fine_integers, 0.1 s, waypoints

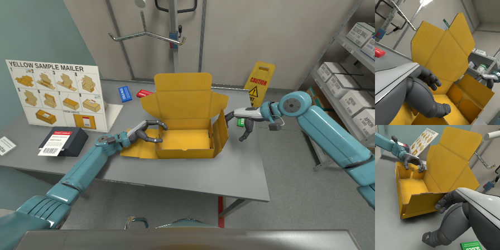R 447 -181 978, -20 22 -95, 73 68 1, 60, tips 15 9 124, 21 84 125, 4 84 125. L 464 106 944, -22 -97 -14, -96 24 -13, 46, tips 15 -16 124, 21 -77 126, 4 -77 126. Base. Head 0 52. Camera 113 0 1452, 62 0 -79, 0 -100 0
44685,-18111,97791,-11435,-26206,-1836,6029,1475,892,12409,2121,8397,12534,402,8444,12502,46436,10593,94415,10481,-15075,10739,4574,1457,-1650,12448,2089,-7711,12560,399,-7736,12580,0,0,0,-9,9087

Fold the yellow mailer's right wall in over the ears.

44867,-15067,98629,-9009,-28291,-871,6028,1483,902,12412,2081,8375,12532,383,8450,12529,46126,10564,93658,10524,-15084,10753,4625,415,-1524,12359,2084,-7733,12548,399,-7537,12480,-27,0,1,92,9005
